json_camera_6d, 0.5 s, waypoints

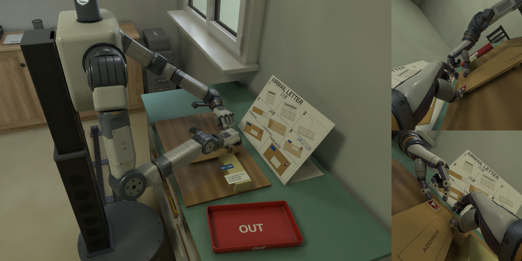R 164 64 1269, 37 51 77, 68 -72 15, 20, tips 15 29 124, 24 64 126, 7 64 126, -10 40 66, -21 39 59. L 134 17 1329, 21 97 -6, -26 12 96, 18, tips 15 -29 124, 21 -81 125, 7 -44 74, -10 -40 66, -23 -38 59. Base. Camera 854, 2 -80 -60
{"right": {"position": [0.164, 0.064, 1.269], "rotation": [-0.631, -0.472, 0.616, 0.681, -0.717, 0.148], "gripper": 0.020, "thumb": [0.015, 0.029, 0.124], "index": [0.024, 0.064, 0.126], "middle": [0.007, 0.064, 0.126], "ring": [-0.010, 0.040, 0.066], "little": [-0.021, 0.039, 0.059]}, "left": {"position": [0.134, 0.017, 1.329], "rotation": [-0.941, 0.189, -0.280, -0.262, 0.118, 0.958], "gripper": 0.018, "thumb": [0.015, -0.029, 0.124], "index": [0.021, -0.081, 0.125], "middle": [0.007, -0.044, 0.074], "ring": [-0.010, -0.040, 0.066], "little": [-0.023, -0.038, 0.059]}, "base": [0.000, 0.000, 0.000]}

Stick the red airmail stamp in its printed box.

{"right": {"position": [0.163, 0.068, 1.271], "rotation": [-0.631, -0.473, 0.615, 0.684, -0.714, 0.152], "gripper": 0.028, "thumb": [0.015, 0.021, 0.125], "index": [0.024, 0.064, 0.126], "middle": [0.007, 0.064, 0.126], "ring": [-0.010, 0.040, 0.066], "little": [-0.020, 0.039, 0.059]}, "left": {"position": [0.136, 0.018, 1.326], "rotation": [-0.941, 0.189, -0.281, -0.262, 0.117, 0.958], "gripper": 0.018, "thumb": [0.015, -0.029, 0.124], "index": [0.021, -0.081, 0.125], "middle": [0.007, -0.044, 0.074], "ring": [-0.010, -0.040, 0.066], "little": [-0.023, -0.038, 0.059]}, "base": [0.000, 0.000, 0.000]}
